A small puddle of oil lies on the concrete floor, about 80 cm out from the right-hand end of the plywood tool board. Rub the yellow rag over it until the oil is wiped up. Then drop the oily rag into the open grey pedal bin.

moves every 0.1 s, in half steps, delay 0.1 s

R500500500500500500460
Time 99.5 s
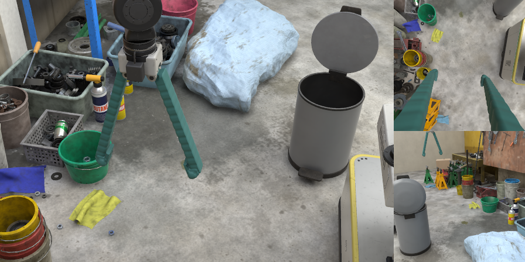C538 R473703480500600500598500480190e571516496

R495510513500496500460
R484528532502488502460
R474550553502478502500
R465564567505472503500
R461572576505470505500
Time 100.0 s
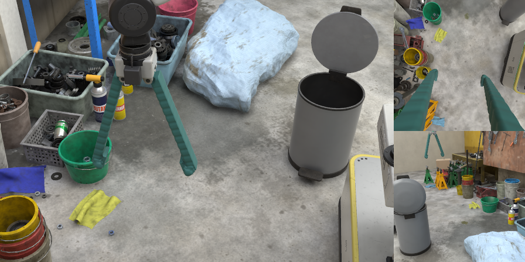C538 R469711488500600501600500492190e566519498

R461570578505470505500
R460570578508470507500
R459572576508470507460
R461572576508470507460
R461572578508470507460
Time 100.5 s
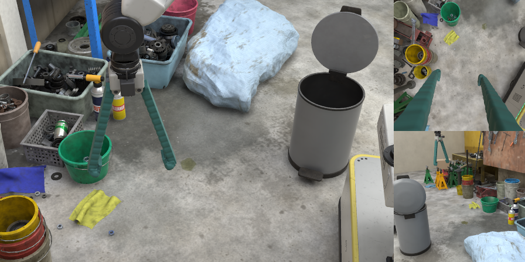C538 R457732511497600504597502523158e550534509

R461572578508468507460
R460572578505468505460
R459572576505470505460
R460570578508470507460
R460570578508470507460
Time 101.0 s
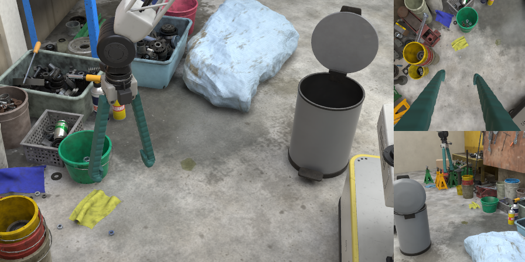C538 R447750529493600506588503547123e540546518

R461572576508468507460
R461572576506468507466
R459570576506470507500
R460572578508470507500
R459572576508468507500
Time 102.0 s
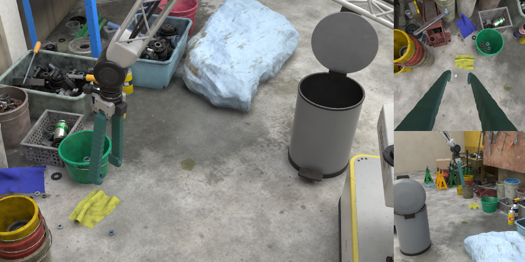C538 R425790569484598507548502588076e522583545

R463588557506470507500
R464592551506476507500
R465596544506482507500
R467600538503490505500
R468602531
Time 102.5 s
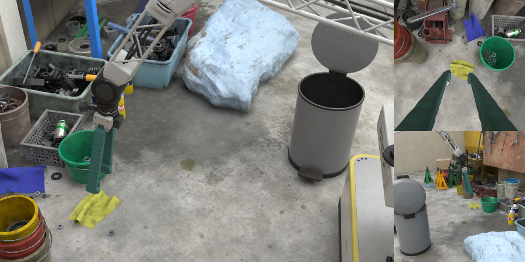C538 R415817584480598505526500596076e514614557

R471596525
R476584513
R485554505
hold
R500492498
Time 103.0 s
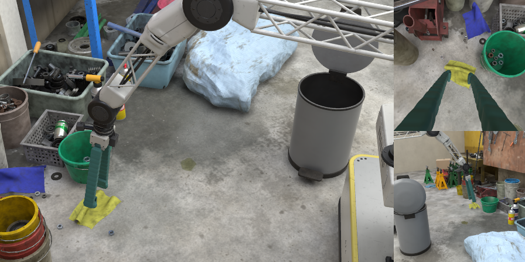C538 R410836587480598505526500596076e512633560

hold
hold
hold
hold
R500502498
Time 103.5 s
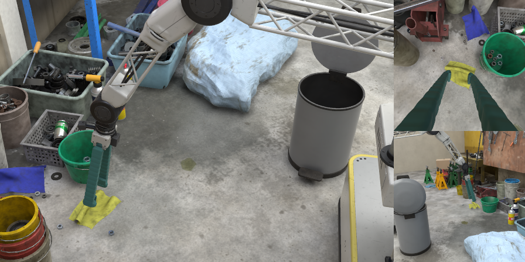C538 R410834587478597506527500596076e512628559

R500504498
hold
hold
hold
R491522504
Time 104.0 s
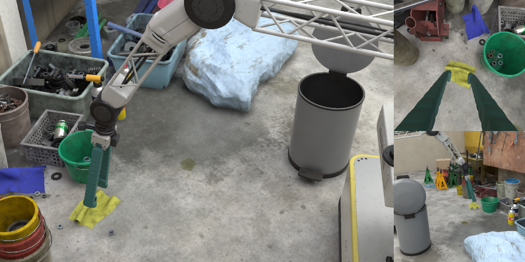C538 R410835587479598506527500596076e512632559

R485542505
R483558506
R481558506
R485558505
R486550503
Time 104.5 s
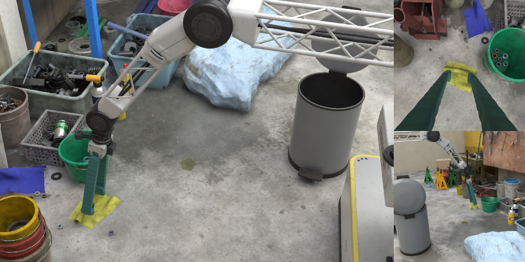C538 R406847588480598505527500596076e511646560

R490536502
R494522501
R494510501
R496514501
hold
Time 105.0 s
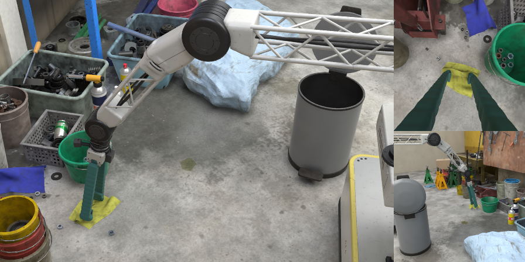C538 R404854589479598506527500596076e511655560

R500514500500498502500
hold
hold
R500504500500500502490
R500498500500500502490
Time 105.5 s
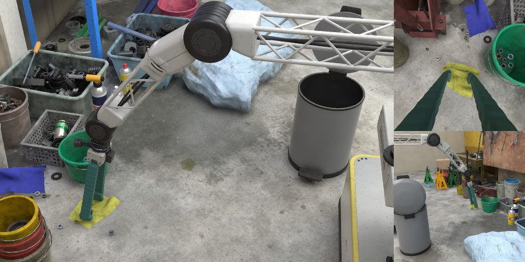C538 R404854589479598506526500597076e511657560

R500496500500500502490
hold
R500496500500500500490
R500496500500500500490
R500498500500500500490
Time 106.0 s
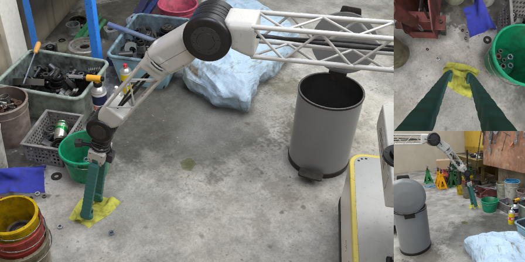C538 R404854589478597506526500597062e511655560

R500498500500500500490
R502498500500500500490
R500498500500500500490
R500498500500500500490
R500498500500500500490
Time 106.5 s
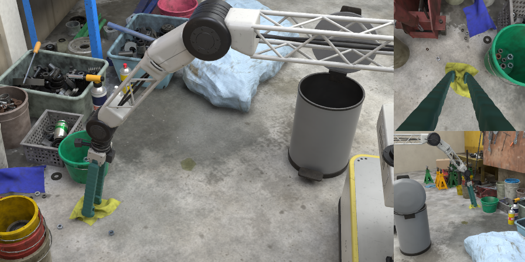C538 R404854589478597506526500597035e511655560

R500498500500500500490
R500498500500500500490
R500498500500500500490
R500498500500500500490
R500498500500500500492
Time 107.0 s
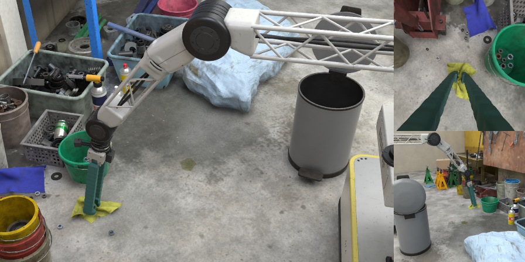C538 R404854589479597506526500597011e511655560

R500498500500500502495
hold
hold
hold
hold
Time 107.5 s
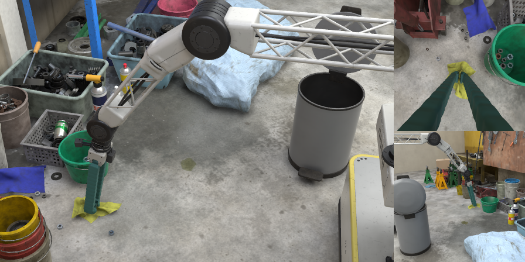C538 R404854589478597506526500597004e511654560

hold
R500498500
R500488500
R500474500
R502444502500502498500
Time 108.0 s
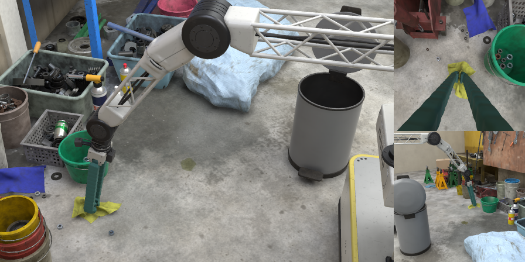C538 R404852589478597506526500597004e511653560

R511418504
R525402513499506496500
R544408523497508495500
R565428535496510493500
R581454544496512491500
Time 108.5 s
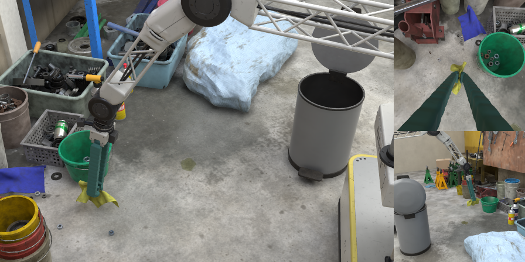C538 R410832592479598506530500595004e513630562

R588482549496512489500
R591502550496510489500
R591516552496510489500
R590520548496510489500
R591508550496510491500
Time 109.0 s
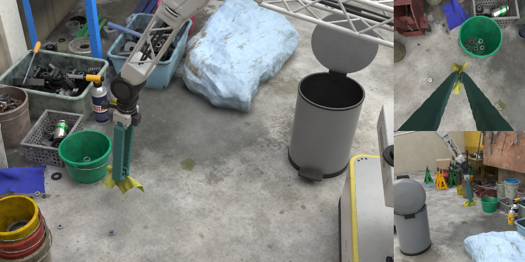C538 R434829606486599505540502592004e518619573

R591500550498510492500
R592502550498512492500
R590502548496512491500
R591506550496510491500
R589512551498510490500
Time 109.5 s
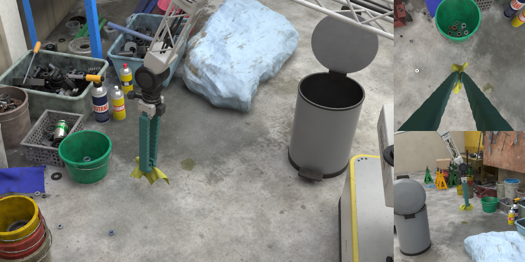C538 R458830619492600503549502587004e525614587

R587518553498510490500
R583526554498510490500
R577538555496510493500
R567546555498510492500
R551550548
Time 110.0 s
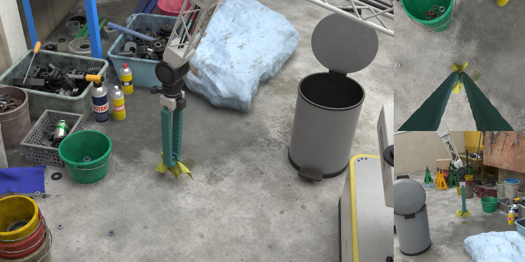C538 R479837634498600500557501582004e532616601

R536546535501502496500
R517524521
R508508507
hold
hold
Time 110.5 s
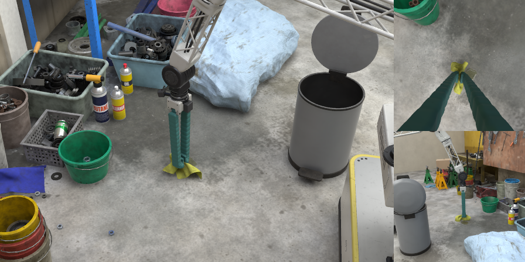C538 R486845640500600500558500581004e535624608

hold
hold
R500502500
R498504502
hold
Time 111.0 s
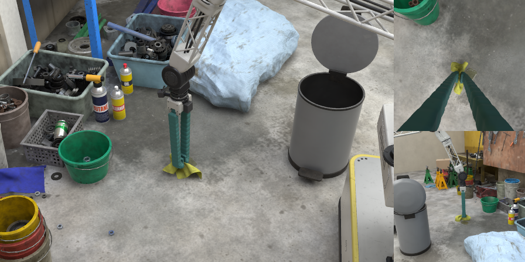C538 R486845640500600500558500581004e535625608

hold
hold
R503520503
R508540509
R508542507
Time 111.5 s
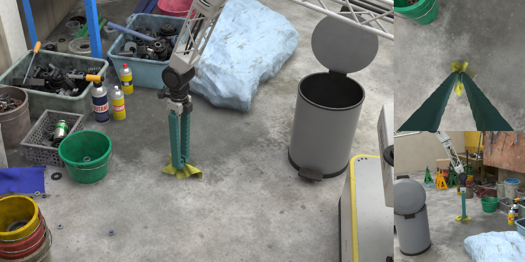C538 R486848641501600500558500581004e534626609

R500528510500502502500
R485518542
R476512577500500502500
R507510589
R547506578
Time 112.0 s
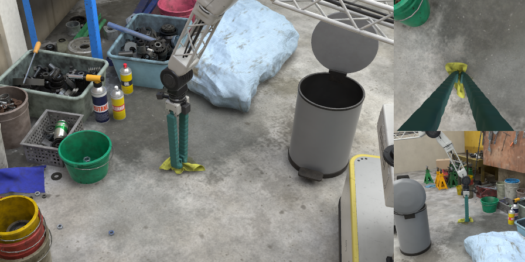C538 R483854652500600499559500581004e536637613

R582510540
R595510494
R578510444
R544508411
R490508404
